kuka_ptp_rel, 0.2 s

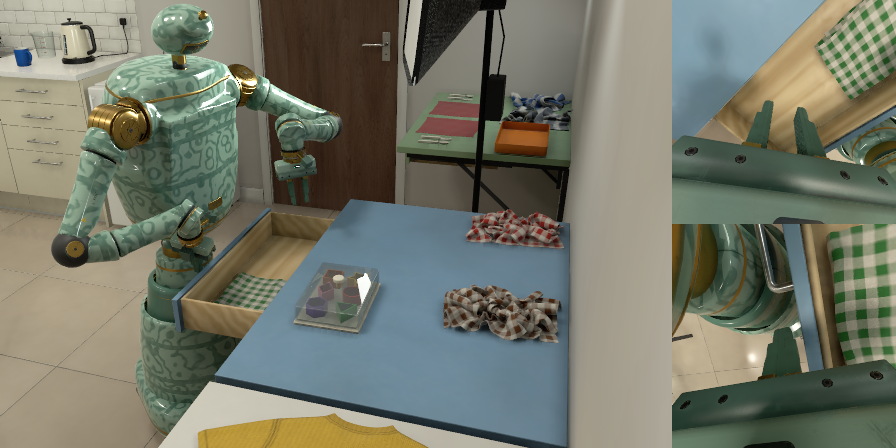R joints 7 43 -56 135 71 -102 -3, 164 -111 746, -21 31 -93, 96 22 -15, 0. L joints 61 41 -68 136 111 -135 92, 346 149 895, 9 1 -100, -68 -73 -7, 27. Torso joints 302. Base. Camera 1338 -1298 1638, -47 77 -43, 86 51 -2

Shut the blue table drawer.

R: PTP_REL {A1 -0.10, A2 -0.19, A3 -0.08, A4 -0.49, A5 -0.37, A6 0.37, A7 -0.41}
L: PTP_REL {A1 -0.02, A2 0.27, A3 0.15, A4 0.01, A5 -0.20, A6 0.08, A7 -0.05}
